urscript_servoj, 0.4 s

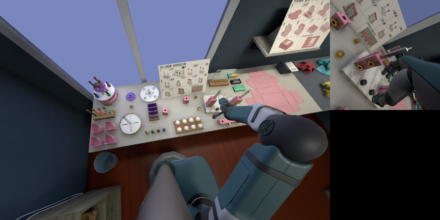R joints -54 48 106 -18 -32, 422 486 174, 37 -3 -93, 19 98 5, 56, tips 15 11 125, 24 82 126, 6 83 126. Torso joints 766. Base. Head 80 67. Camera -50 230 913, 7 38 -92, 99 -17 0
servoj([-0.9396, 0.8376, 1.8453, -0.3227, -0.5570])
rq_move(106)
set_thumb([0.015, 0.011, 0.125])
set_index([0.024, 0.082, 0.126])
set_middle([0.006, 0.083, 0.126])
set_torso([0.766])
set_base([0.000, 0.000, 0.0000])
set_head([1.3982, 1.1694])

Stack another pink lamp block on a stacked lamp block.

servoj([-1.0715, 0.7813, 2.0224, -0.4175, -0.3653])
set_index([0.024, 0.083, 0.126])
set_middle([0.006, 0.083, 0.125])
set_base([0.000, 0.000, 0.0003])
set_head([1.3968, 1.1693])
